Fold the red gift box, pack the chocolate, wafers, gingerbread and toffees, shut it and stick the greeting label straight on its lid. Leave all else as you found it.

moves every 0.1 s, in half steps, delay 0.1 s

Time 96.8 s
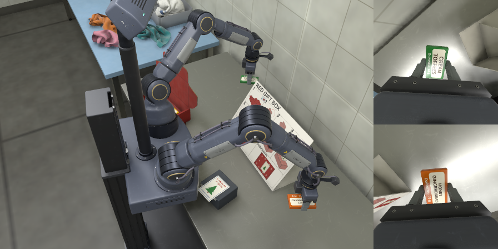C546 R599798436501600500500500400057e542684434 L569788609501600500474500404049e506688586

R417498570501488501500 L440442443500536500500
R427500580500488500500 L444440438499536501500
R436498588500486500500 L449440435500536503500
R441498596500484500500 L457440429501538501500
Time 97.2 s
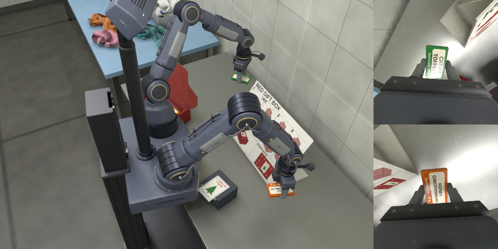C546 R582798451501600500509500400057e535677440 L557776597501600500449500414049e492675582

R448498598500486500500 L464440425500538500500
R450500599500486500500 L473440422499536501500
R455498590501488501500 L480440421499536501500
R472498555501492501500 L487440420500536500500
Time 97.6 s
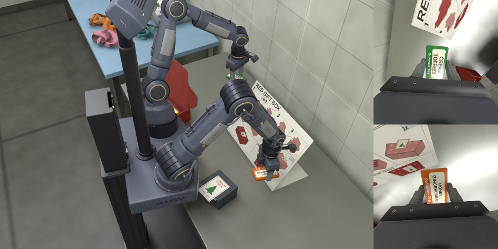C546 R569798475501600500521499402057e531674454 L549762579500600500425500434049e478666576

L489442416500536500500
R499500501 L491440413499536501500
L491442416499536501500
L491442416500538500500
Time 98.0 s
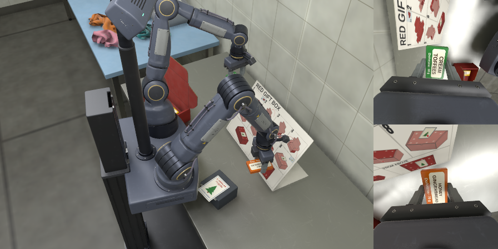C546 R567798479500600500523500403057e531674456 L547751564500600500412500453049e474664573

L491446422500534500500
L494466452500520500500
L497486481
hold
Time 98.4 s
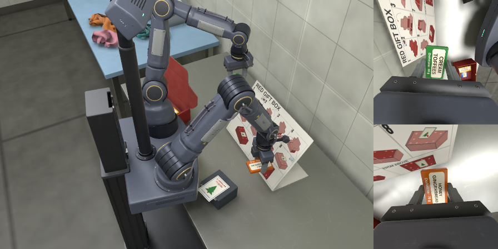C546 R567798479500600500523500403057e531674456 L545741549500600500403500474049e472663571

hold
hold
hold
B498501501
B493505504
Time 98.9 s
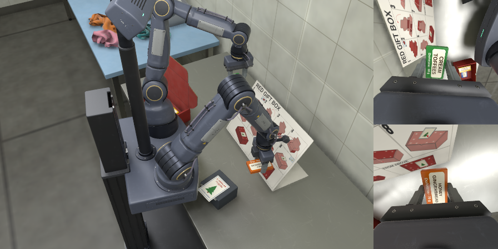C546 R567798479500600500523500403057e531674456 L545741549500600500403500474049e472663571

B486511509
B478517515
L494498503 B471522519
R496496501 B465527523
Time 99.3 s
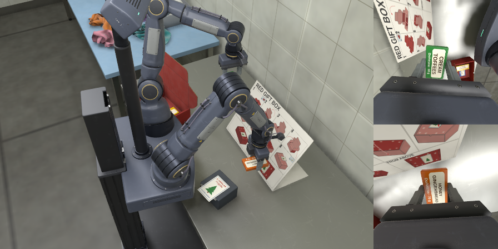C546 R559798486500600500527500404057e522674463 L535741555500600500404500471049e459663576

B458531527
B453535531
B449538533
B445540535
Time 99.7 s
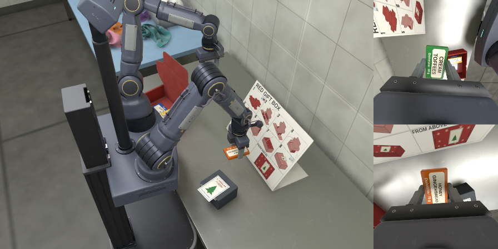C546 R541798501500600500533500406057e508674474 L513741568500600500407500464049e438663582

B442542537
B444541537
B444541537
B444541536
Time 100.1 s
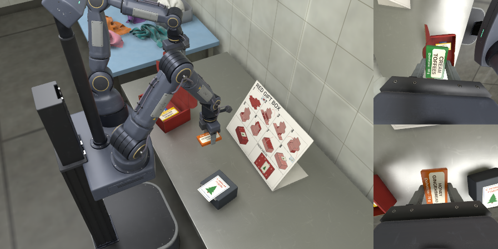C546 R512798521500600500543500410057e482674490 L476741585500600500411500455049e400663591

B447539534
B450537532
B455534530
B462529526
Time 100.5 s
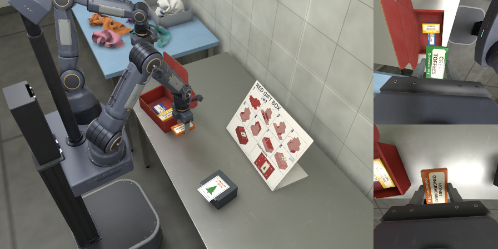C546 R482798538500600500552500415057e455674504 L440741597500600500416500446049e364663595

B466526523
B473520517
B480515512
B489509507
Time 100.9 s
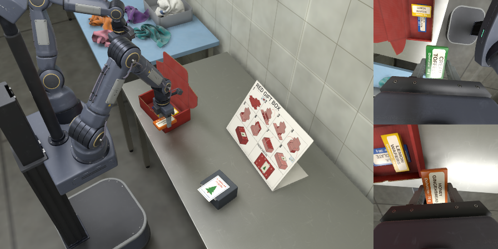C546 R462798547500600500558500418057e438674511 L416741603500600500420500440049e341663596

hold
hold
hold
hold
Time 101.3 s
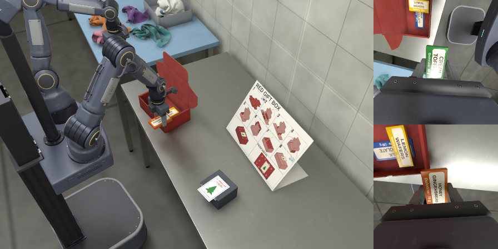C546 R459798548500600500559500419057e434674512 L412741604500600500421500439049e336663596

hold
hold
hold
R494498541 L498536513
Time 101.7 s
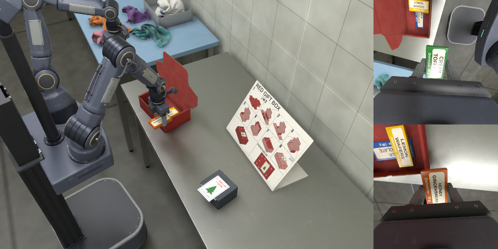C546 R458798548500600500559500419057e434674512 L412741604500600500421500439049e336663596

R487498584 L494572527
R483500607 L491590535500502500500
R483500607 L493588534
R482498602 L493586531
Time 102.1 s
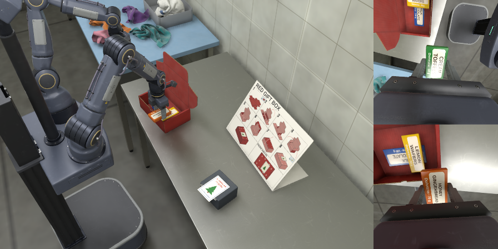C546 R457798562500600500559500419057e433678521 L411753609500600500420500440049e340664599

R484498604 L494588532
R485498603 L494588532500502500500
R485500603 L494588532
R487512596 L494588532
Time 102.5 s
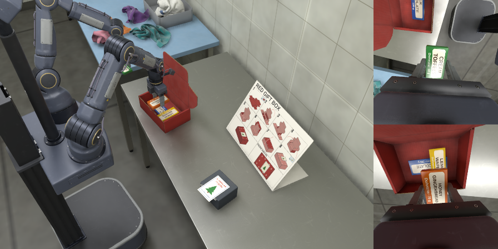C546 R454798587500600500559500419057e429688537 L410775617499600500419499441049e349670607

R488530582 L494588532
R493558546 L496586531
R496582514 L494580529501502499500
R500594497 L496550517
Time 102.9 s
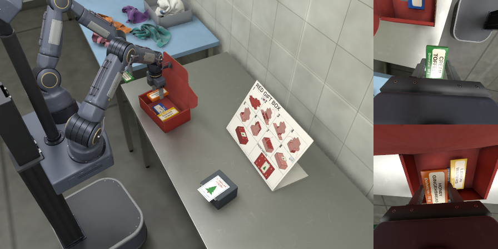C546 R452808602500600499559500419057e429700547 L409794624500600500419499441049e358679615

R500588497
R499564496
R500538494500500500513
R500516497
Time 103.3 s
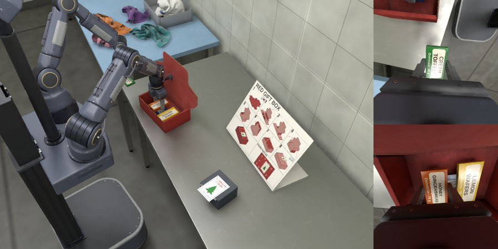C546 R452824602500600500559500419057e431710551 L409798626500600500419500442049e359680616

hold
hold
hold
hold
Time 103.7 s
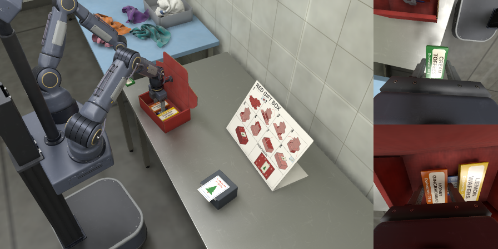C546 R452825602500600500559500419069e431710551 L409798626500600500419500442049e359680616

hold
hold
R500458497
R500420497
R499400499
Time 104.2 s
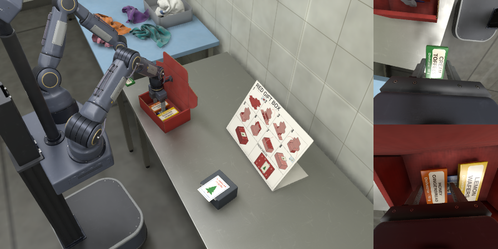C546 R452823602500600500559500419070e430708550 L409798626500600500419500442049e359680616

R499406493
R504418475
R508432452 L506498495
R514460426 L538498471
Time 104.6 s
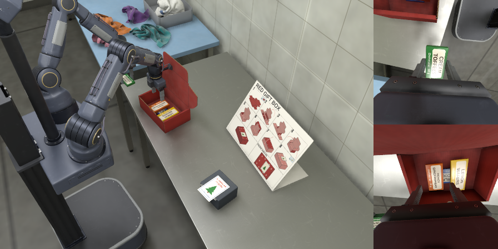C546 R452803600500600500559500419070e428695543 L409798626500600500419500442049e359680616

R517484409 L576498447
R521496398500500500500 L597498434
R519498399 L594498434
R516498399 L591498434
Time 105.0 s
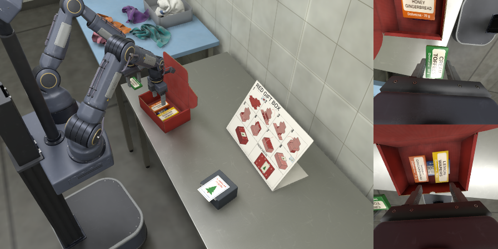C546 R455798582500600500559500419070e430684532 L422798617500600500419500442049e369682613

R515498400 L592498435
R518498398 L597498434
R518500400 L591500436
R516500399 L587512438
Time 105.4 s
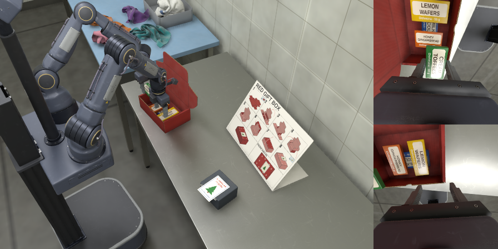C546 R459798561500600500559500419070e434677520 L442798603500600500419500442049e383688606

R516498407 L576528447
R509498441 L546550467499498499500
L515568489
R497498500 L499578501
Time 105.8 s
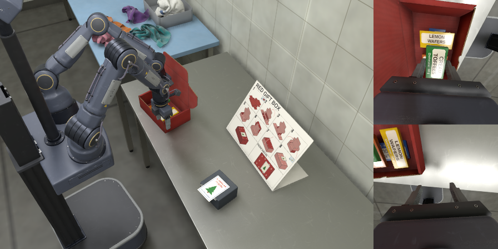C546 R462798543500600501559500419070e436674509 L458806592499600500419499441049e398700600

L497574503
L497556500
L497534500500500500513
L497514500
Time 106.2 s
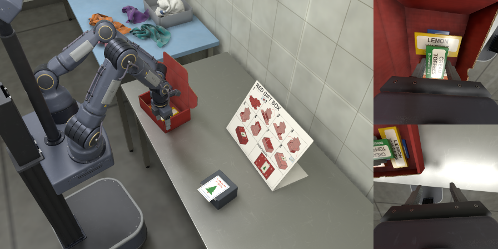C546 R462798543500600500559500419070e436674509 L458819593500600500419500441049e401706600

hold
hold
hold
hold
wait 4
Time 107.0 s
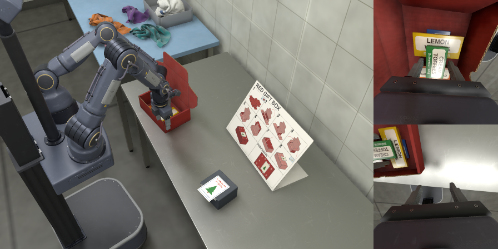C546 R462798543500600500559500419070e436674509 L458821593500600500419499441062e402708600

R497460500500500500495 L499468499
R497422500 L499436499
R497404500 L497420500
R497406500 L496422501500498500496
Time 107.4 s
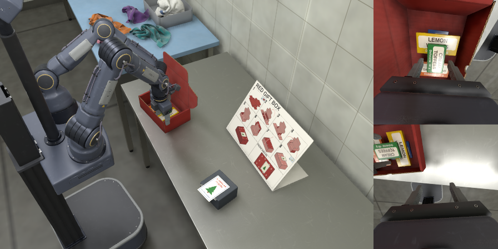C546 R462788543500600500559500419070e432670504 L458813592500600500419500441062e400703600

R499404501 L484416506500490500500
R497406500 L467410511500480500495
R497406500 L445414520500474500500
R497412500500500500495 L432424526500474500500
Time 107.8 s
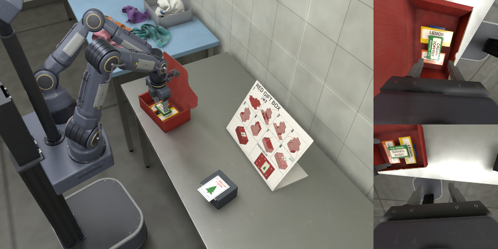C546 R462765544500600500559500419065e423663491 L451793595500600500427500431057e388688600

R497446500 L425430530501474501495
R499480501500500500495 L422430530500472503500
R499498501 L422430530499474501495
R497500500500500500495 L421430532500474500500
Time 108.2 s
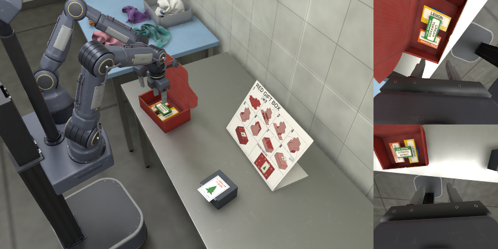C546 R462758544500600500559500419055e421662488 L436778602500600500442500419047e371675601

L421430532501474501496
R497498497500500500495 L422430530500474503500
L424430529499474501497
R500500500500500500495 L426434529500474500500
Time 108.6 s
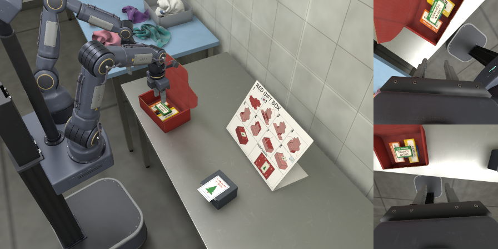C546 R462758544500600500559500419045e421662488 L419763608500600500459500409040e351666599

L454460518500484500500
L483486505
hold
hold
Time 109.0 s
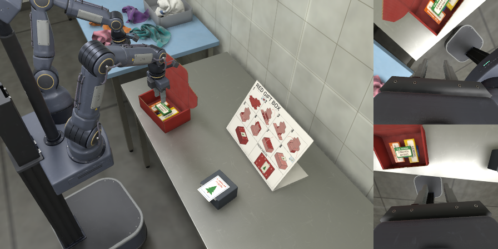C546 R462758544500600500559500419040e422662488 L414758611500600500465500406040e344664598

hold
R497504497e499506501 L499504499e503508500
R497516497e497518503 L499516499e503518500
R499530499e500532503 L499530499e503532500
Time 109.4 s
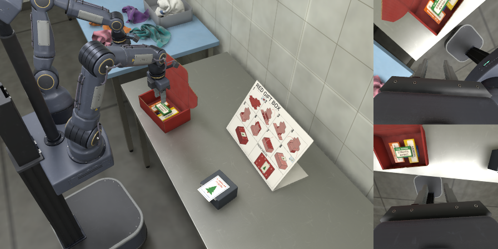C546 R462760544500600500559500419040e421663488 L414760611500600500465500406040e345666598

R499542499e503540503 L499542499e504542502
R499550499e504544504 L499550499e506544503
R499550499e503544506 L499550499e506544503
R499542499e501542504 L499544499e503542500
